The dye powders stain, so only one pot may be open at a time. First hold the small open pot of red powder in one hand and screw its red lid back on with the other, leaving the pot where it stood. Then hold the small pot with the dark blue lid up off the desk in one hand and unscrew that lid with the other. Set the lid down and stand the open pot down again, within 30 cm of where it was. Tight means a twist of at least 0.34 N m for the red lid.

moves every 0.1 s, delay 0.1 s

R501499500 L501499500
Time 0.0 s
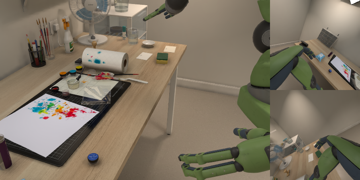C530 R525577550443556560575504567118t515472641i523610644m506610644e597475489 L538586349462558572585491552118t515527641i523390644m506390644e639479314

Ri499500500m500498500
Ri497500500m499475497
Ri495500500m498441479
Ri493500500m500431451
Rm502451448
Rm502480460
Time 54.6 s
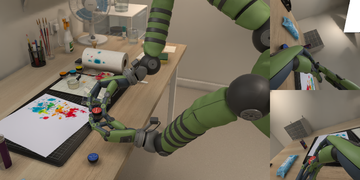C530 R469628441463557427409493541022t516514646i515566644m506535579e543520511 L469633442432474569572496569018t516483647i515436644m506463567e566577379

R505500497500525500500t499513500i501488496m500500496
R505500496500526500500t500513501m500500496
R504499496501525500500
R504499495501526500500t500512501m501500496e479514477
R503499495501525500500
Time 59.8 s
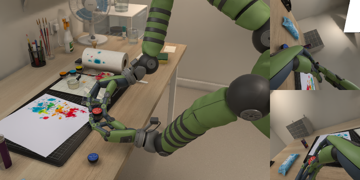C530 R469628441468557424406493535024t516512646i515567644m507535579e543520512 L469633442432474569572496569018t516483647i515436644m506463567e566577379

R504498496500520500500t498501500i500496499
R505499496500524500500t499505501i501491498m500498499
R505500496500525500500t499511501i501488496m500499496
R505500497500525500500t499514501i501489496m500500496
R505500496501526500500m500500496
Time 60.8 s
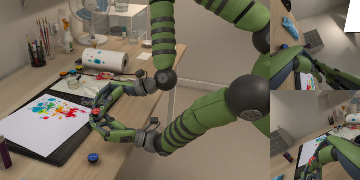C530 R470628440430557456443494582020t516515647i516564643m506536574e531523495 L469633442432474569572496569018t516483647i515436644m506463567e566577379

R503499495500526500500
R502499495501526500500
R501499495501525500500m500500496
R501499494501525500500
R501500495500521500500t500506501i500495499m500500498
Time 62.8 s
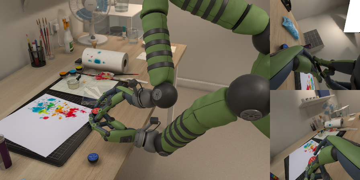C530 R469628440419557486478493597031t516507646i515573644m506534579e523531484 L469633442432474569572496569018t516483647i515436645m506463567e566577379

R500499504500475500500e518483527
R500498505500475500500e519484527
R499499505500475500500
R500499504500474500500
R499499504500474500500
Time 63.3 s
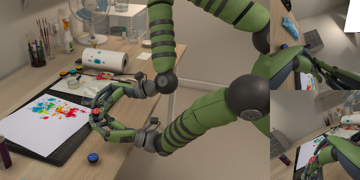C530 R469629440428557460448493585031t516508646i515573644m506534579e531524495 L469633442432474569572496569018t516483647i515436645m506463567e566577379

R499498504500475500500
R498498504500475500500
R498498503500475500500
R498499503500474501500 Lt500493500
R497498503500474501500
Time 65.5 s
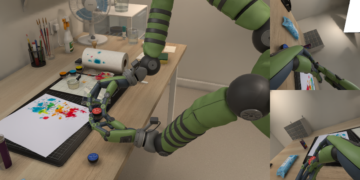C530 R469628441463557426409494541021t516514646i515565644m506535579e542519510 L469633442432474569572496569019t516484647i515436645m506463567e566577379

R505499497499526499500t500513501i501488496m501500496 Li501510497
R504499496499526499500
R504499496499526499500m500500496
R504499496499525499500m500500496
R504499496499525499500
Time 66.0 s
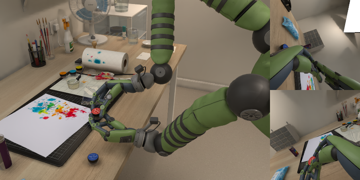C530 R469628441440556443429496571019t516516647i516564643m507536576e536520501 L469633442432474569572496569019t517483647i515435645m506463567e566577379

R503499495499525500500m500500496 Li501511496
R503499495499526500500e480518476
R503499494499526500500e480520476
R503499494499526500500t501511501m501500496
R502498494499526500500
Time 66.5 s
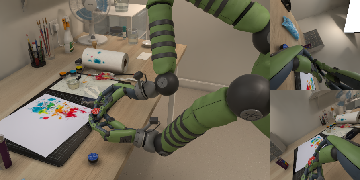C530 R470629441424556467459499591019t516516647i516563643m506536572e528526492 L469633442432474569572496569019t517483647i515435644m506463567e566577379

R501499494499526500500
R501499495499524500500t500508500i500492498
R501499496499517500500t500502500i500497499m500500499
Rt500499500i500501500m500500501
R500498499500504501500t500499500
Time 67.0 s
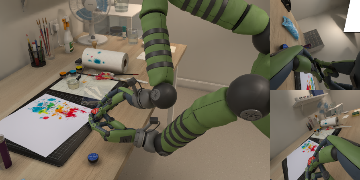C530 R470629440417556493492500600020t516515647i515564644m507536570e522532482 L469633442432474569572496569018t517483647i514435644m506463567e566577379

Rt500499500i500502499
Rt500498500i500502500
Rt499494500i500507500m500499501
Rt499493499i500507500m500498504
Rt498494499i500505500m500498505
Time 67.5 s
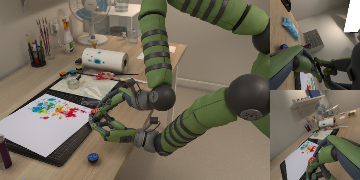C530 R470628440417555496495500600025t517512647i515568643m507536572e521533481 L469633442432474569572496569019t517483647i515435644m506463567e566577379

Rt499499499m500499506
Rt499501500m500498505
Rm500499505
Rm500500503
Rm500500503
hold
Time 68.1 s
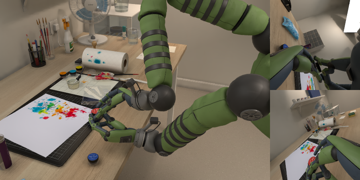C530 R470628440417555496495500600031t516507646i515573643m506534579e521533481 L469633442432474569572496569019t517483647i515435644m506463567e566577379

hold
R501499501501492501500t499499500i500502501
R500500502502485502500
R500500503504479503500e508491517
R500500503504477503500t499500500
R500500502504476503500
R500500503504476504500
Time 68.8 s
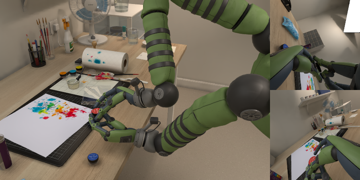C530 R469629440417554484479497598033t516506646i515575644m506534579e523531485 L469633442432474569572496569019t517483647i515435644m506463567e566577379

R500500502504476504500
R500501503503476504500
R500500502503476504500 Lt498494500i501512496
R500500502502476505500
R499500502502477505500
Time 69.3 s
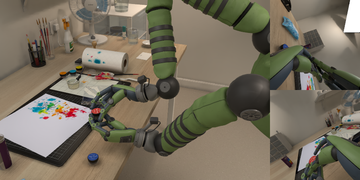C530 R469629440426551457445489583033t516506646i515575644m506534579e528527492 L469633442432474569572496569019t517483647i515435644m506463567e566577379

R499500502502477505500
R498500502502477505500
R499500501501476505500
R499500501500476505500
R500500501500477505500
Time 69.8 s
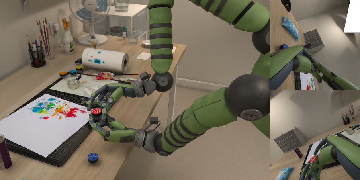C530 R469630439440548436422482560033t516506646i515575644m506534579e532525500 L469633442432474569572496569019t516484647i514435644m506463567e566577379

R501500501500484504500
hold
R501499500500497501500
Rt498500500
hold
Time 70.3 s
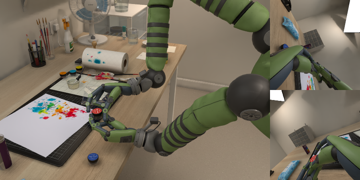C530 R469630439453546424412478542032t516507646i515575644m506534579e534526505 L469633442432474569572496569019t516484647i514436644m506463567e566577379

Rt497500499
R502499500500501500500t498504500i500494500 Lt500483501i503520493m501501501
R502500499500503500500 Lt501470500i504530487
Rt499505500i500494499 Lt501467499i504532486m501500500
R502500500501503500500t499505500i500494499 Lt501467497i503535484
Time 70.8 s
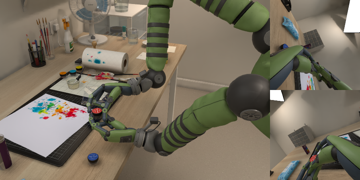C530 R469630439452546425412479543028t516509646i515570644m506534580e534526504 L469633442432474569572496569014t516479648i516436644m507464567e566577379

Rt499501500i500494500 Li502535485m500500499
Rt498499500
R501499500500500500500t498512501i500489496m500499500 Lt501473497i503536484
Rt499527501i502477490m501500496
Rt500539499i504468485
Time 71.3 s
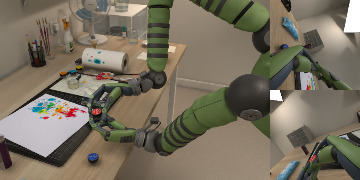C530 R469630439451546426413479545022t517513647i515566644m506534579e534527504 L469633442432474569572496569012t516476648i512435645m506463567e566577379

Rt500534499i504468486m501500496
Rt499533497i503465484m500500496
Ri501466485
R502498499500503501500m500500496 Lt500473497
R502499498500509500500t500531498m500500496
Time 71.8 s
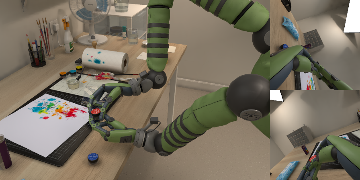C530 R469630439451546426413478545016t517520648i513567644m506536576e534527504 L469633442432474569572496569012t518476648i512435645m506463567e566577379

R503499497500515500500 Lt498473497
R503498497500519500500t500529498m500500496
R503498497500520501500
R502498497500521501500
R502499497500520501500m501500496 Lt498474497
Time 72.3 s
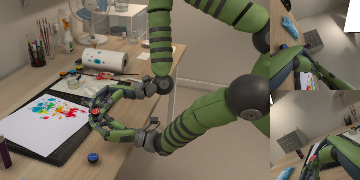C530 R469630439436546439425479563016t516521648i515567644m506536572e530529500 L469633442433474569572497569011t517475648i512435645m506463567e566577379

R502499497500521500500
R502499497501521500500
R502498497501521500500e486518484 Lt497475497i507537483
R502499497501521500500
R502499498500521500500
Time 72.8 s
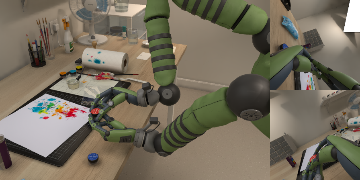C530 R469630439421546459446479581016t515521648i515568645m507537571e525534493 L469633443433474570573496568010t516474648i512434645m506463567e566577379

R501499498500518500500
hold
hold
Lt497475497
hold
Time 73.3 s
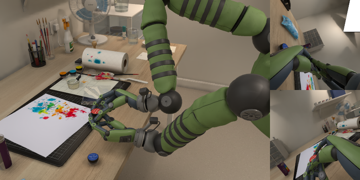C530 R469630438415546474461479590016t516521648i515567645m507537571e521540488 L469633443433474570573496568010t516474648i513435646m506463567e566577379

Rt503529498m500500496
Rt502522499i503473490m500500497
Rt501507500i501491497m500500499
Rt499500500i500501500m500500501
Rt500499500i499502500
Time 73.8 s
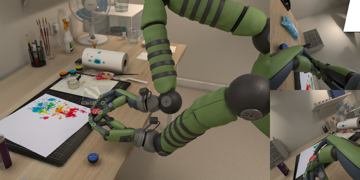C530 R469630438415546474461479590018t516519648i516568645m506537570e521540488 L469633443433474570573496568010t515473648i513434646m506463567e566577379

Rt500499500
R500499500i500502499
Rt499496500i500505499m500499502
Rt499491499i500507499m500498505
Rt499489498i500505500m500500504
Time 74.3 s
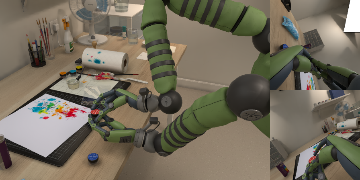C530 R469630439415546475462479590026t516513647i515573644m506536571e521540488 L469633442432474569572496569010t515473648i513434645m506463567e566577379

Rt499490498i500502500m500500503
R501499500500499501500t499495499m500500503
R501499501500493501500t500501500
R500499502500485500500m500498505
R499498503500479500500i500499500m500500502
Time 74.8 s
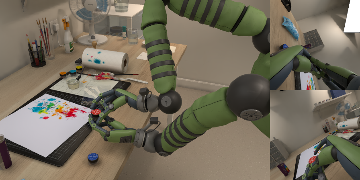C530 R468630439416545472459478588037t515504646i515576644m506535577e521540489 L469633442432474569572496569010t514474648i513435645m506463567e566577379

R500498503500476500500m500500502
R500498502500475500500m500499502
R500498502500476500500m501499502
R500498502500476500500
R500499503500476500500m500499502
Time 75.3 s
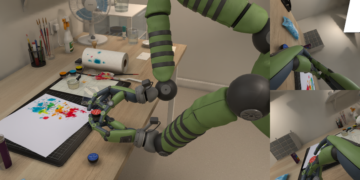C530 R468630438430546445432478570034t516505646i515575644m506534579e527532496 L469633442432474569572496569010t514474648i513435645m506463567e566577379

R499499503500475500500
R499499503500477500500
R500498501500483500500
R501499501
hold
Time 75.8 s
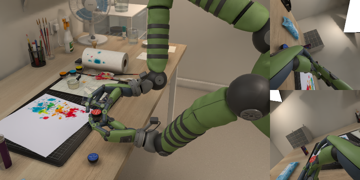C530 R469630439450546427414478545034t516505646i515575644m506534580e533527503 L469633442432474569572496569010t514474648i513435645m506463567e566577379

Rt499501500
hold
Rt498501500
R502499499500501500500t499504500i500495500
R502500498500502500500
R502500497t499504500i500494500
Rt499505501i500494500
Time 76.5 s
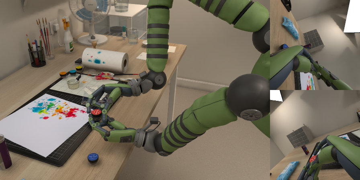C530 R469630438450546426414479546030t516508646i515571644m506534581e533527504 L469633442432474569572496569010t514474648i513435645m506463567e566577379

R502499498t499505501i500494500
Rt499505500i500494499
R503499498t499504500i500493498m501499500
Rt499518501i501481493m501499497
R503499499t500532501i503470488m501500496
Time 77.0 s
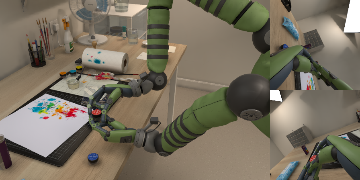C530 R469630438449546427414479546025t516511646i515567644m506534580e533527503 L469633442432474569572496569010t514474648i513435645m506463567e566577379

Rt500536499i504466485m500500496
R503499499500504500500t500534498i504464484m500500496
R502499498500510500500t500530497i503463483m500500496
R502498496500515501500t500528498i500464484m500500496 Li505536484
R502498496500518501500m500500496
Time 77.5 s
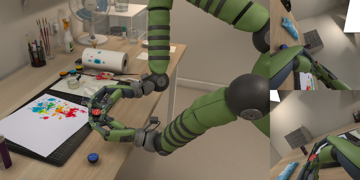C530 R470631438447546429416479549015t516521648i523567645m506536578e532528503 L469632442432474569572497570010t513474648i514435645m506463567e566577379

R502498496500519501500t503528498i494464483
R500498496501520500500t507530497i483467483m501500496 Lt504470495i495538481
R500499496501520500500t510529498
R499502498501521499500t511528498i501464484m501500496
R500501499500521499500t500530497i506466485m500500496 Lt502469495i503534484
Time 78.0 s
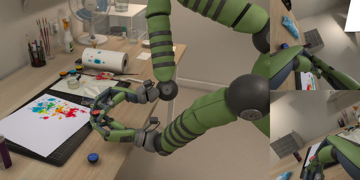C530 R469630437428545447434478572016t524520649i512564644m507536573e527532497 L469633443433475569572496569003t515471648i515442642m506462567e566577379

R500500499500521500500t494530497
R499499500501518500500t492535497i502465484m500501496
Lt502473494i503525488
R498503502t492535497i507465484m500500497 Li502525488
Lt502472494i503526487
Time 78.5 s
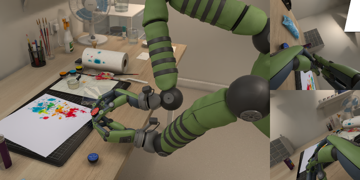C530 R469630436418546465452479585017t523519648i519564645m507537568e522537490 L469633443433474570573496569000t515463647i516453640m506462566e566578379

Lt502471494i504528486
Lt502469494
Li505528485
Lt502469493
hold
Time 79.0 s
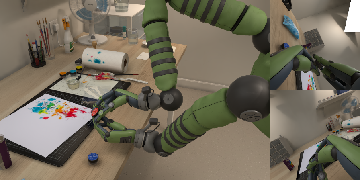C530 R469630436418546466452479585015t523520649i512564644m507537567e522538489 L469634443433475570573496569000t515464648i516454641m506462566e566578379

hold
Lt503468493i505528484
hold
hold
hold
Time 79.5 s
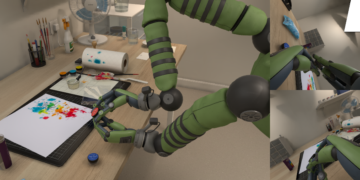C530 R469630436418546466452479585015t523520649i512564644m507537567e522538489 L469634443433475569573496569000t515465647i516455642m506462566e566578379

hold
hold
hold
L502499497
L502504497t502478496i503519490m501503503
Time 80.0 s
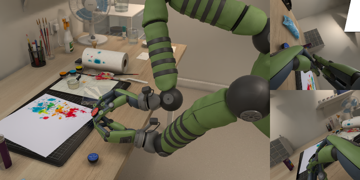C530 R469630436418546466452479585015t523520649i512564644m507537567e522538489 L469634443433475569573496569000t515464647i516455642m506462566e566578379

L502511497t501497499i501502498m501506507
L502514497t500510500i499489502m500504512
L502512498t499511500i499486502m500502508
Li499489502m500500505
Lm500500503
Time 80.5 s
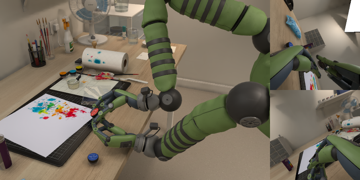C530 R469631437418546466453478585015t520521649i512565645m507537567e522538489 L469639442432474569572496569003t517473647i515444643m506466574e567582380

hold
hold
Lm500500503
Rt500533496 Lt499502499i500499500m500500504
Rt499525498i506468487m500500499 L505498496t499508499i500494500
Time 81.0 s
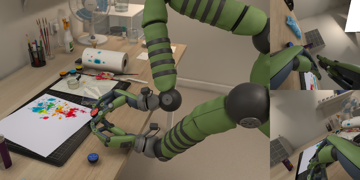C530 R468631437418546466453478585015t520521649i512566645m507537567e522538489 L469639442432474569572496569007t516476647i515441644m506467576e567583380

Rt499520498i505472489 L510498490t499513499i500488500m500500504
R501501500499499501500t499516499i505476491e500505505 L519497480t499517498i500486500m500499504
R502504501498498501500t500514499i505478492 L528496472m500499504
R502512503496494502500t499513500i504480493 L531495470501500500500i500495500
R502521504493490504500t500512500i503481493 L528495473
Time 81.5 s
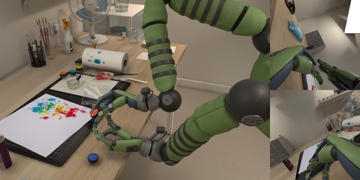C530 R469632437418545465452479585018t520519648i514566645m507537566e522539490 L475638436432475569572496569027t517489646i515426644m506467581e565579376

R502529506491487505500t500511500i502482494 L519496481
R502534507489486505500 Lt499504499
R503535506489485505500t500510500i502483494 L504498496
R503534506489485505500
R503529505491487505500i502484495 Lm501500500
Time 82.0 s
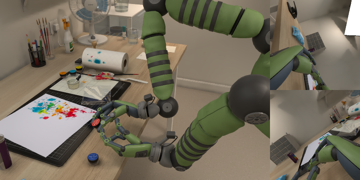C530 R469644439424533444438487577019t521517647i513566645m507537566e521550497 L481637430432474569572496569029t516491646i515426644m506467581e563573371

R503521504493490504500
R503513503496494502500t500510501
R502505501
hold
Lt498502500
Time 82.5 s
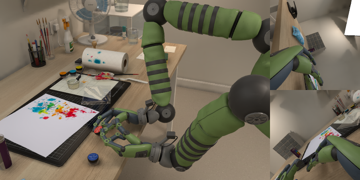C530 R470651439430526434430490571018t521518648i513565645m507537566e522559501 L481637430432474569572496569030t517491646i515426644m507467581e563573371

hold
hold
hold
R501504500
R501510500
R501513500
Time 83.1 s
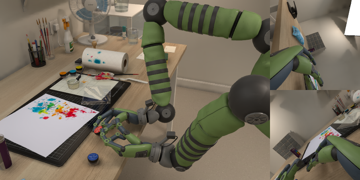C530 R470651439430526434430490570018t521518648i513565645m507537566e522560501 L481637430432474569572496569031t517492646i515426644m507467581e563573371

R501511499t500507500i502489497
R501506499t500502500i501496499
Rt500499500i500501500
R501499500t500499500i500501500
Rt500498500i500501500
